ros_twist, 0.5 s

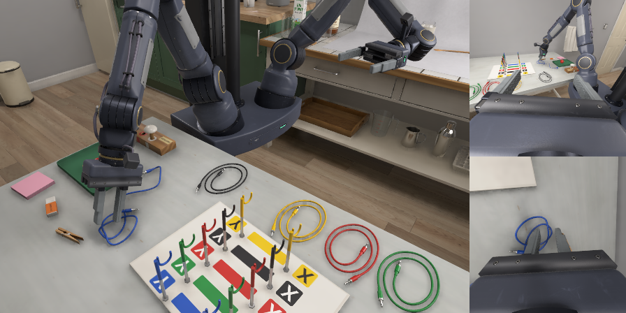R 269 -637 854, 21 -45 -87, -7 -89 45, 30. L 411 55 1056, -31 -95 -7, -95 31 -4, 110. Camera 797 -745 1347, -60 54 -59, 68 74 -1

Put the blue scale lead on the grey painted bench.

right_twist: {linear: {x: -0.025, y: 0.054, z: 0.165}, angular: {x: 0.00, y: 0.00, z: 0.00}}
right_gripper: {position: 0.030}
left_twist: {linear: {x: 0.000, y: 0.001, z: 0.000}, angular: {x: 0.00, y: 0.00, z: 0.00}}
left_gripper: {position: 0.110}
